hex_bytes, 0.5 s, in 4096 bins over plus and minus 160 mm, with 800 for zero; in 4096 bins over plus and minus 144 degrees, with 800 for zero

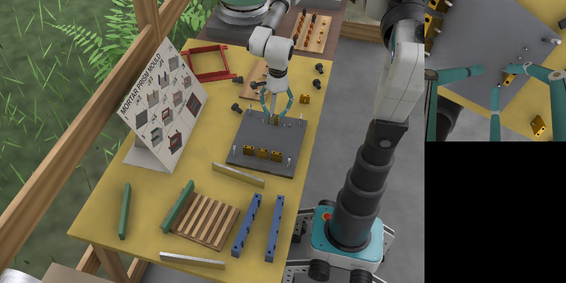R 172 1079 1079, 0 100 1, 27 -1 96, 40, tips 0 -26 200, 23 13 200, -23 13 200. Base. Camera 1166, -3 74 67, 100 4 0

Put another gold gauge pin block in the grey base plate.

532DC98198097FF7E5C5D800800800800800800800800800800800800
